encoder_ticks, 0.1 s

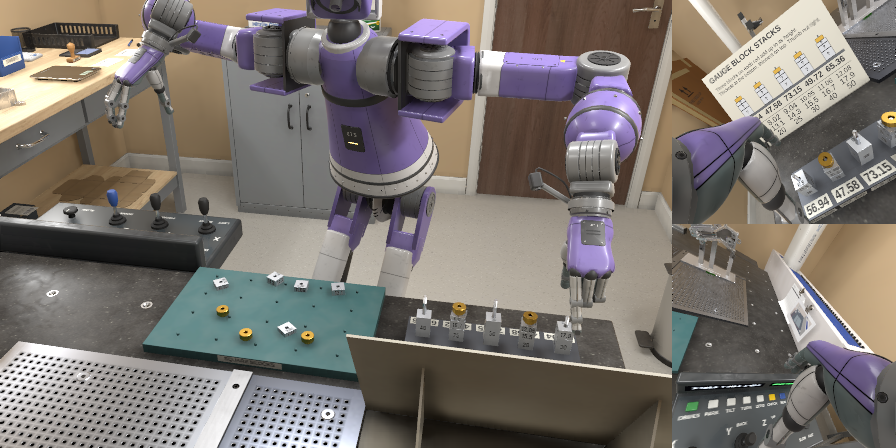R joints 117 97 -64 143 80 -90 62, 350 -332 272, 0 0 -100, 95 -30 0, 96, tips 15 -12 123, 21 106 124, 4 106 125, -13 107 122. L joints 110 109 -95 105 75 -46 23, 372 564 117, 0 0 -100, -94 -33 0, 72, tips 15 12 123, 15 -106 124, 6 -43 75, -10 -41 66. Torso joints 444. Camera 1225 640 695, -76 -44 -48, -50 87 -1
3382,3150,1323,3674,2956,1018,2748,96,15,-12,123,21,106,124,4,106,125,-13,107,122,3300,3286,964,3248,2902,1530,2307,72,15,12,123,15,-106,124,6,-43,75,-10,-41,66,444

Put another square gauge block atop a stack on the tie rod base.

3382,3150,1323,3674,2956,1019,2748,96,15,-12,123,21,106,124,4,106,125,-13,107,122,3300,3286,967,3250,2902,1525,2308,60,15,1,125,15,-96,126,6,-44,74,-10,-41,65,444
